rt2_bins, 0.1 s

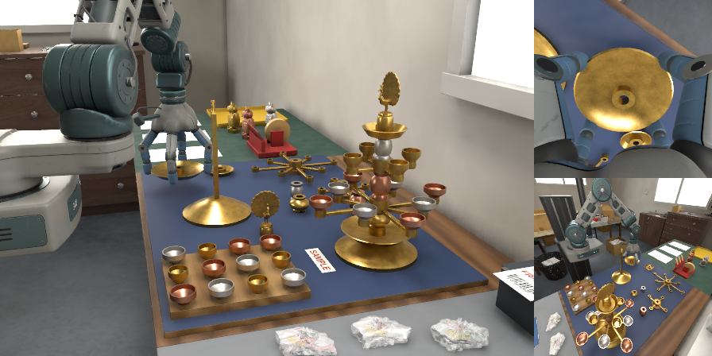R 379 324 74, 0 0 -100, 26 96 0, 122, tips 0 -69 158, 70 0 158, 0 71 158, -70 0 158. Base. Camera 270 -872 460, 25 91 -33, 96 -27 0

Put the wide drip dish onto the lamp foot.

0 129 125 145 128 128 127 85 128 128 128 128 128 128 128 128 128 128 128 128 128 128 128
